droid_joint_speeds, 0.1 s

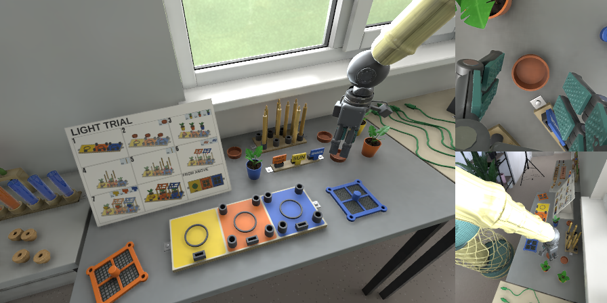R joints 133 25 3 108 -43 -30 7, 692 -371 60, 0 -1 -100, -26 97 -1, 70. Torso joints 599. Base. Camera 491 210 517, 61 -44 -66, -64 -77 -8

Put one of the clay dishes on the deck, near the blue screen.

[-0.17, -0.05, -0.02, -0.04, -0.02, 0.16, 0.03, 0.38, 0.000, 0.000, 0.000, 0.00]
